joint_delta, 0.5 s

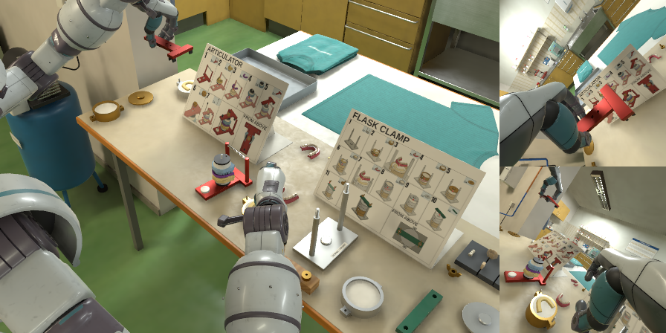R joints 34 63 -22 127 53 -33 14, 643 -215 208, 44 32 -84, 68 49 54, 29, tips 24 24 134, 24 93 136, 8 54 93. L joints 86 45 -35 108 39 -115 27, 723 348 423, -3 32 -95, -99 -10 0, 26, tips 22 -34 153, 30 -80 154, 6 -81 154. Torso joints 512. Base. Camera -7 -818 1051, 53 55 -64, 72 -69 0

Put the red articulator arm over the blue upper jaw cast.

R500501499499502501499501t500499500i500500500m500500500 L743514161490653497822485t503472490i500520493m500510496 B500500500
